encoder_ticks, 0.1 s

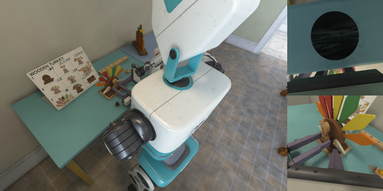R joints 92 37 -136 92 -67 -2 -23, 559 -106 33, 44 58 -68, 80 -60 1, 0. L joints 27 -7 -80 63 114 82 105, 540 -43 61, 99 16 -1, -16 99 0, 42. Torso joints 400. Base. Camera -101 334 820, 45 -48 -75, -66 -74 7
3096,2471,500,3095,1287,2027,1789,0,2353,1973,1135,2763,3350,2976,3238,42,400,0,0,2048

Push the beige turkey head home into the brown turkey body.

3075,2467,511,3079,1284,2048,1788,0,2364,1968,1145,2741,3354,2958,3244,32,400,0,0,2048
